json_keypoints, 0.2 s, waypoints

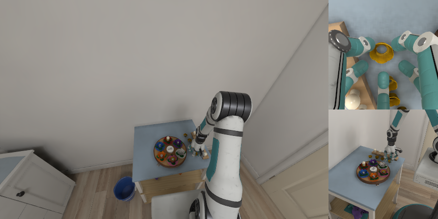R 465 -139 40, 0 0 -100, 87 49 0, 46, tips 0 -31 146, 29 -10 147, 18 25 147, -18 25 147, -29 -9 147. Base. Camera 27 175 873, 77 -10 -63, -13 -99 0
{"arm": {"points": [465.1, -138.8, 160.1, 436.0, -154.9, 40.2, 493.5, -122.9, 40.0], "thumb": [0.0, -31.0, 146.5], "index": [29.2, -9.6, 146.8], "middle": [18.4, 24.9, 146.8], "ring": [-17.8, 25.0, 147.0], "little": [-29.1, -9.3, 147.1]}, "base": [0.0, 0.0, 0.000]}

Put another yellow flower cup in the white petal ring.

{"arm": {"points": [464.8, -138.2, 142.5, 435.5, -154.2, 22.6, 493.6, -122.5, 22.5], "index": [29.0, -9.7, 146.9], "middle": [18.2, 25.6, 147.0], "ring": [-18.3, 24.7, 146.2], "little": [-28.9, -9.4, 147.1]}, "base": [-0.3, 0.4, 0.000]}
